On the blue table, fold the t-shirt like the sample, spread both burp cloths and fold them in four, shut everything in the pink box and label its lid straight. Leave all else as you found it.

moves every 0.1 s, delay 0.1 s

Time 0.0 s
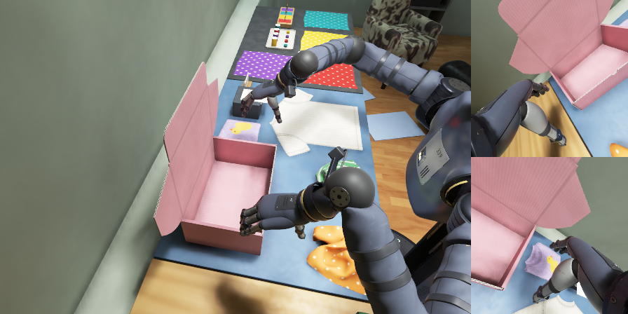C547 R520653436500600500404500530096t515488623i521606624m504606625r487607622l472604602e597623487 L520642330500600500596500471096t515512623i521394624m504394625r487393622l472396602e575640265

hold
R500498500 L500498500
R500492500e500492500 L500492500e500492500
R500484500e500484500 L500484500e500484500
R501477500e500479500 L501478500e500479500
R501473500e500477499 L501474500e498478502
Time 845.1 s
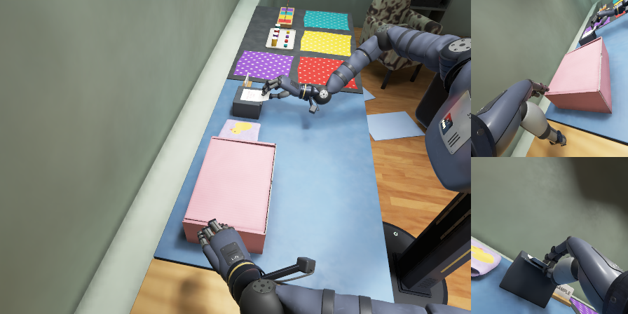C547 R529675499417553517449415510000t515538624i523552625m506553624r490542559l478541554e640627520 L495655323485594531543534416096t515512623i521395624m504393625r487393622l472395602e584601270

R499494500t501510497i500498499m500498499r500500499l501500499
R499493500500500500500t500512496i500498499
R499492500t501514495m500498499r500501498
R500491500501500500500t501516495i499498500m500498499r500501498l500501499
R500492500t501517494r500501498l500501498
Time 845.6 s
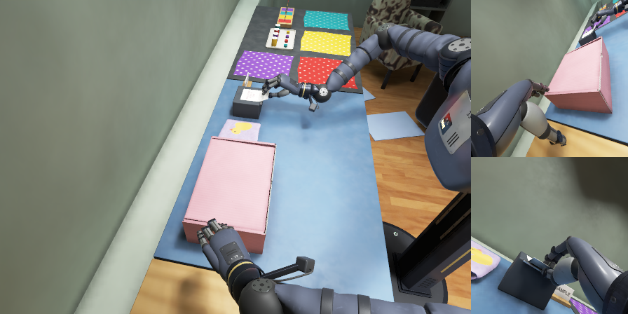C547 R528674499417554517448416511000t516535625i523549623m506551623r490542558l479541553e641627520 L494655323485594531543534416096t515512623i521395624m504393625r487393622l472395602e584601270

R501497500500500499500t501512496
Ri499494498m500497499
Ri499493497m500496498
Rr500500499
R500501499t500511496
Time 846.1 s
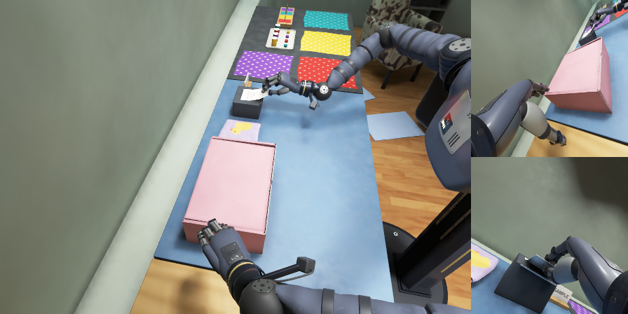C547 R528672499417554517447416510000t516540624i523551624m506552623r490543557l478541551e642626521 L495655323485594531543534416096t515512623i521395624m504393625r487393622l472395602e584601270

hold
R500500500
hold
hold
R500497500
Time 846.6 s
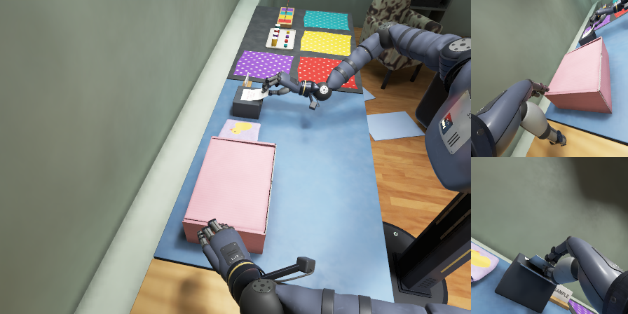C547 R528672499418554517447416510000t516540624i523551624m506551623r490542556l478541551e642626521 L495655323485594531543534416096t515512623i521395624m504393625r487393622l472395602e584601270

R500495500
R500494500
R500494500
R500494500
R499495500
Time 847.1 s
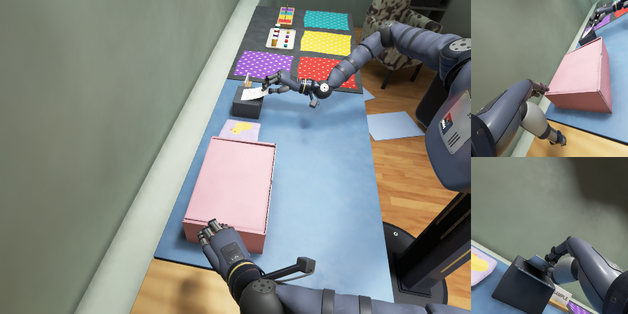C547 R528670499417554517447416510000t516540624i523551624m506551623r490542556l478541551e642625521 L495655323485594531543534416096t515512623i521395624m504393625r487393622l472395602e584601270

R499495501
R500495501t501510496m499495498
R500495500
R499495500
R499494500
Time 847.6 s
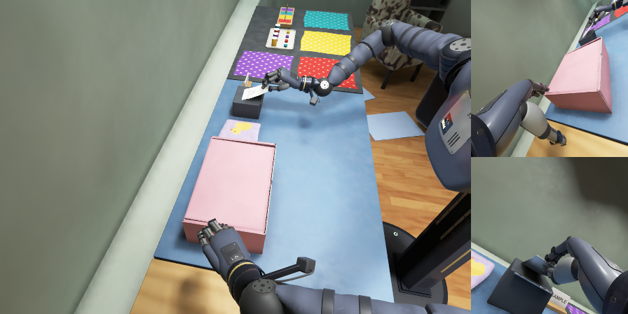C547 R528667499418554517447416510000t516540624i523551624m506551623r490542556l478541551e643624521 L495655323485594531543534416096t515512623i521395624m504393625r487393622l472395602e584601270

R499494500
R500495500
R500495500
R499495500
R499495500
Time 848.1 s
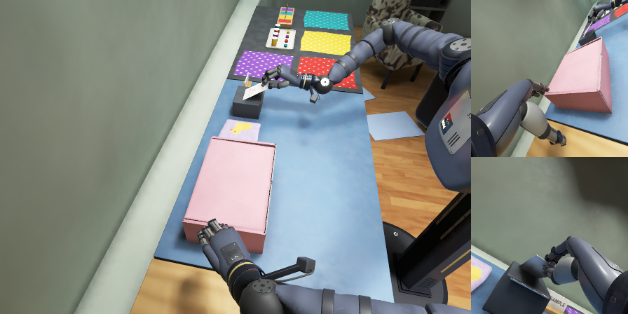C547 R527664499418554517447416510000t516540623i523551624m506551623r490542556l478541551e644623522 L495655323485594531543534416096t515512623i521395624m504393625r487393622l472395602e584601270

hold
hold
hold
Rt500510497i499493497m500496498
hold
hold
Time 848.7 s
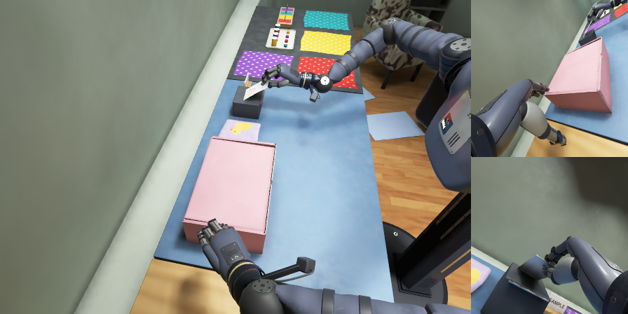C547 R527663499418554517447416510000t516540624i523551624m506551623r490542556l478541551e644622522 L495655323485594531543534416096t515512623i521395624m504393625r487393622l472395602e584601270

R501485496500500501500 Lt500489502i500505501m500505500r500505500l500503502
R501471493500500502500 Li500505501
R501469490500500503500 Li500504500m500505500r500504500l500503502
R500476487500500503500 Lt500495500i500499499m500505500r500504500l500504502
R499483485500500502500e495495500 Lm500505500r500504500
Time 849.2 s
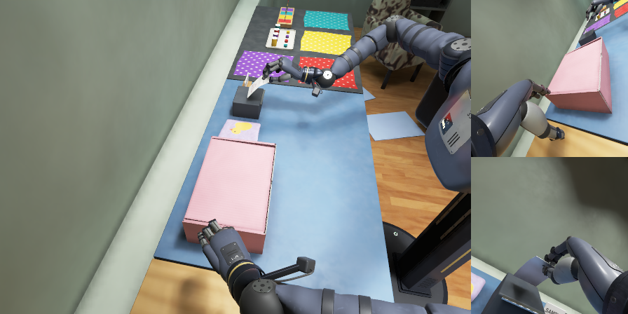C547 R527654497416552517449414510000t516539624i524550624m506551623r490542556l478541551e645620522 L495655323485594531543534416086t515502625i521404627m504398625r487398622l472398604e584601270

R498489483 Lt500496500i500496498m500505500r500504500l500503501
R497492480500500501500 Lt500495500m500505500r500504500
R497493476501500502500 Lt500495500m500505500r500504500l500499500
R496493473 Lt500496500i500491498m500505500r500504500l500506503
R495493471500499501500 Lt500496500m500505500r500504500l500515504
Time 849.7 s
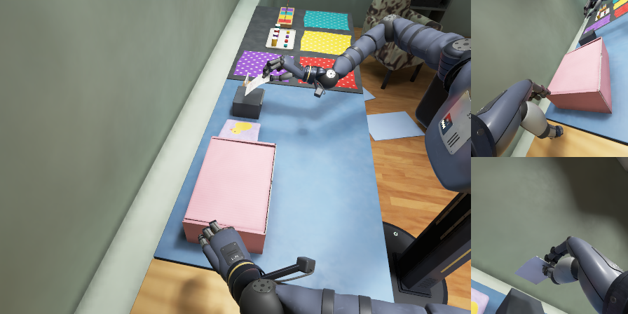C547 R526647486415549517452413510000t516539624i524550624m506551623r490542556l478541551e641620522 L495655323485594531543534416074t515495625i521405627m504406625r488405622l472402605e584601270

R494494469500499501500 Lt500496500m500505500r500504500l500502501
R494495468500500501500e476505491 Lm500505500r500504500l500503501
R494495467500500501500e474505489 Lt500497500m500505500r500504500l500505500
R494495466e474506488 Lt500497500m500505500r500505500l500507501
R494497465500500501500e472506486 Lt500497500m500505500r500505500l500504500
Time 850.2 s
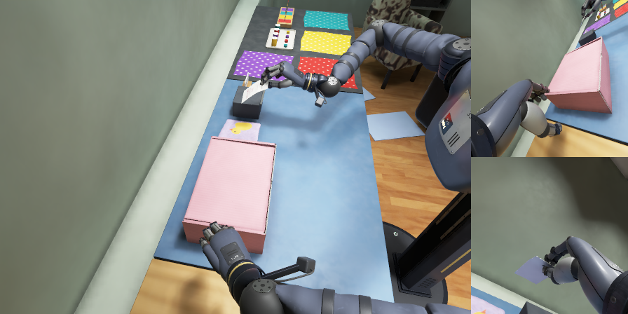C547 R523644470413547517454412509000t516539624i524550624m506551623r490542556l478541551e629623517 L495655323485594531543534416069t515490625i521398625m504414625r488411622l473413609e584601270

R493497465500499502500 Lt500497500m499505500r500505500l500504500
R493498465t501510497i498493497 Lt500497500m499505500r500505500
R493498466501500501500 Lt500497500m500505500r500505500l500504500
R493498466501500501500e473506480 Lt500497500m500505500r500505500l500504500
R493499467 Lt500497500m500505500r500505500l500504500
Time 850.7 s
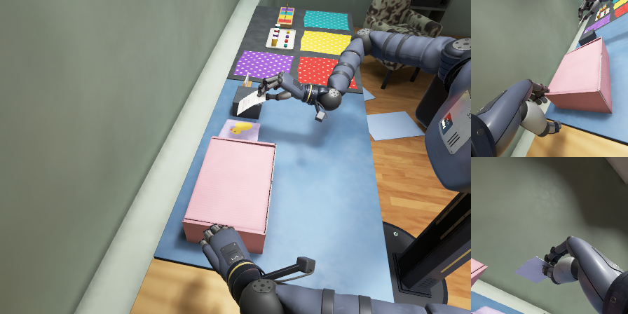C547 R520642451412545516455411509000t516539624i523550624m506551623r490542556l478541551e615628508 L495655323485594531543534416061t515486625i521398625m504422625r488419622l473420609e584601270

R493499469500500501500 Lt500497500m500505500r500505500l500504500
R493500470500499501500 L499500501501501500500t500497500m500505500r500505500l500504500
R493500470e480506478 L499499502501502501500t500497500m500505500r500505500l500504500
R493501470500500501500e480504478 L498499502501502501500t500497500m500505500r500506500l500504500
R493500470500500501500e481505476 L497499503501502500500t500497500m500505500r500506500l500504500
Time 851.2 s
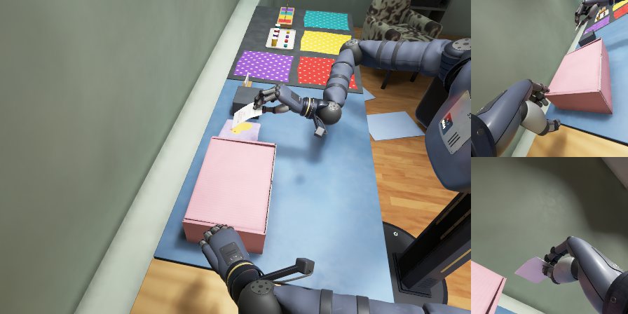C547 R516642433412544516457410508000t516539624i523550624m506551623r490542556l478541551e603631497 L494655323485594532541535416052t515481625i521398625m504430625r488427622l473427609e584601270

R494500470e483506476 L496499504501502500500t500496500m500505500r500506500l500505500
R494501470500499501500e484505475 L496498505501502501500m500505500r500506500l500505500
R493502470e484505473 L497498504501502501500t500496500m500505500r500506500l500505500
R493502470e485505473 L496498504501502501500t499496500m500505500r500506500l500505500
R493502470e487505473 L496499504t499496500m500505500r500506500l500505500
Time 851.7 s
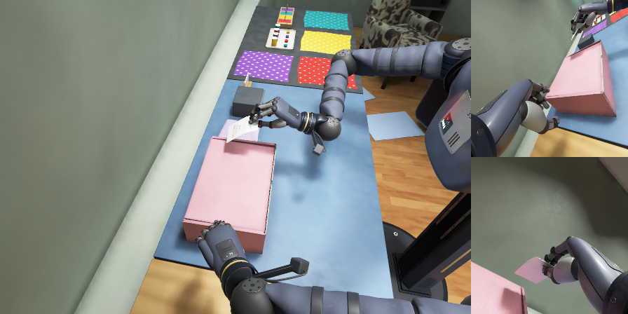C547 R512643417411543515458410508000t516539624i523550624m506551623r490542556l478541551e593634483 L492655325485593534538537415043t516476625i521398625m504438625r488437622l473434609e581602272

R493501470500499501500e488505472 L496498504501502500500t500496500m500505500r500506500l500505500
R494501470e489504472 L497498504502502500500t500495500m500505500r500506500l500505500
R494502470e490504472 L497499503502502501500t500495500m500505500r500506500l500505500
R493502470e491503471 L498499502t500496500m500505500r500505500l500505500
R493503471e492503471 Lt500495500l500505500
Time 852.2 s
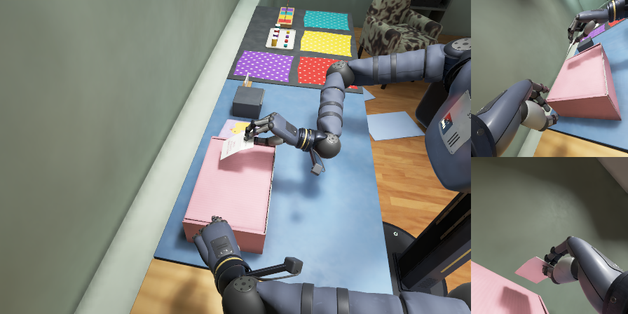C547 R508644400410542515459409507000t516539624i523550624m506551623r490542556l478541551e587637468 L490654327485592537535540415033t515470625i521398625m504446625r488446622l473442609e578603275

R493504471500500501500e494503471 L499499501500501500500t500495500
R493506471e495504470 Lt500495500
R494507473 L500500500t500495500
R497505484 Lt500495500
R499501495 Lt500495500
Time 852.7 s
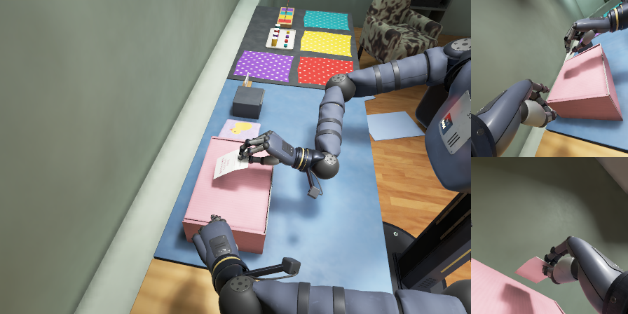C547 R504647385410541515460409507000t516539624i523550624m506551623r490542556l478541551e584639452 L490654327485592537533540415024t515462625i521398625m504449625r488449622l473447609e577603276

R500500501 Lt500496498i500501500m500501499r500484500l499488501
Lt501485494i500508502m500504498r500480500l500481500
Lt500499500i500502500m501500500r500503499l500502499
Lm500499501r500506499l500508499
Lr500507499l500508499
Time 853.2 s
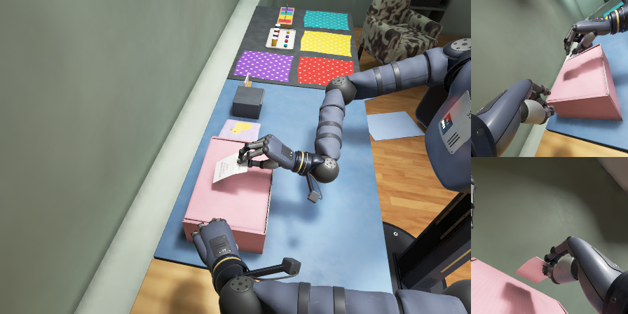C547 R504647383410541515460409507000t516539624i523550624m506551623r490542556l478541551e584639450 L490654327485592537533540415009t516452622i520406628m504450625r487436622l472435610e578603276

Lr500506500l501505500
Lr500504500
Li501494498r500505500
R500502500500501500500 Lt501488495i500499500m501504498r500482500l500481500
R500505501499502500500 Lt503474486i500508501m501508495r500481500
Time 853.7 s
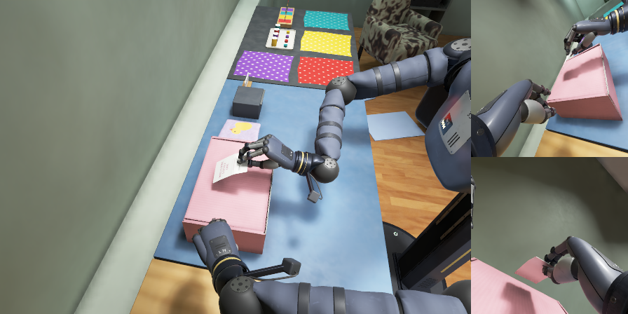C547 R504647383410541515460409507000t516539624i523550624m506551623r490542556l478541551e584639451 L490654327485592537533540415014t516457624i521405627m504449626r487448622l473447610e577603276

R500506501499502500500 Lt504467480i500515502m501511494l500484499
R500506502499502500500e504509497 Lt501483490i500509501m500506497l500495499
R501506502499502500500e505512496 Lt500492495i500508501m500504498
R501506501499502500500e505511496 Lt496528515i500485497m499491505r500504500l500503500
R500506501499502501500 Li500487496r500505500l500505500
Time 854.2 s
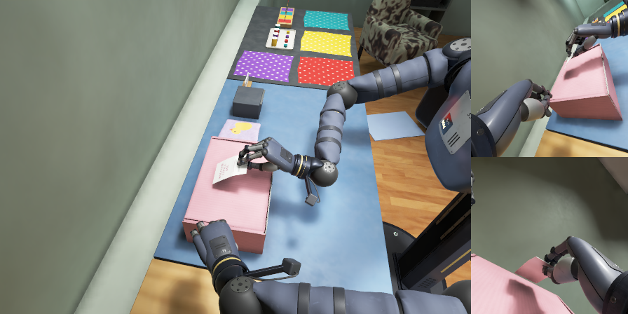C547 R504650384411542517460409510000t516539624i523550624m506551623r490542556l478541551e585643449 L490654327485592537533540415000t519429610i521416629m505458621r487429622l472427609e577603276

R500506501499502501500 Li500487497r500505500l500505500
Li500496498m500497501r500505500l500505500
Li500501499m500499500r500505500l500505500
Lr500505500l500505500
R500500501t502510496i497493496m499495497 Li500503500r500505500l500505500
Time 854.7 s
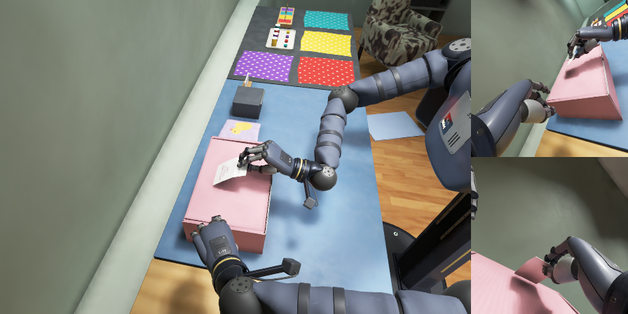C547 R504652384411541519461409512000t516539624i523550624m506551623r490542556l478541551e586645447 L490654327485592537533540415014t516455624i521403626m504450625r487437622l472434609e577603276

Li500505500r500505500l500505500
Lt499501500r500505500l500505500
Li500504500r500505500l500505500
Li500504500r500506500l500505500
Li500504500l500505500
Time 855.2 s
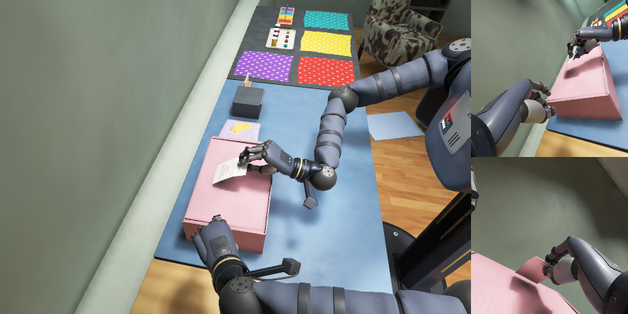C547 R504652385411541519461409512000t516539624i522550623m505550623r490542556l478541551e586645447 L490654327485592537533540415011t516456624i521410625m504450625r487444622l472442609e577603276

Lt499503500i500504500
Li500505500
hold
Li500505500
Lt499502500i500505500
